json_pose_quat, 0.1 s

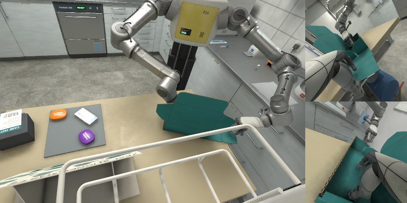R 626 6 18, 0 1 -100, 11 99 1, 46, tips 12 7 133, 16 92 135, 7 47 80, -11 44 71. L 640 291 17, 14 -25 -96, -9 96 -27, 21, tips 15 -23 123, 18 -73 124, 6 -47 80, -11 -44 71. Base. Camera 1180 -131 686, -70 -3 -72, -16 98 12
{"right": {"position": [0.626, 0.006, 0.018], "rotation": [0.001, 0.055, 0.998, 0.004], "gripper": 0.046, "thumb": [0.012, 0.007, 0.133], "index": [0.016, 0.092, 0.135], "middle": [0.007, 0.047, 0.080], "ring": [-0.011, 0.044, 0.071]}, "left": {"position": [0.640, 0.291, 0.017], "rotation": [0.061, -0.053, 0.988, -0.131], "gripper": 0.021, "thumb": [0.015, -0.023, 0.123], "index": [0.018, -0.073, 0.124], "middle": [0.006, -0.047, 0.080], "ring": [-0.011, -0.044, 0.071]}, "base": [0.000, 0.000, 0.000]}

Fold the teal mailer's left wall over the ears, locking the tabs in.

{"right": {"position": [0.625, 0.004, -0.002], "rotation": [-0.003, 0.055, 0.998, -0.001], "gripper": 0.043, "thumb": [0.013, 0.014, 0.133], "index": [0.015, 0.099, 0.135], "middle": [0.007, 0.047, 0.079]}, "left": {"position": [0.642, 0.285, 0.030], "rotation": [0.058, -0.056, 0.991, -0.106], "gripper": 0.006, "thumb": [0.016, -0.030, 0.122]}}
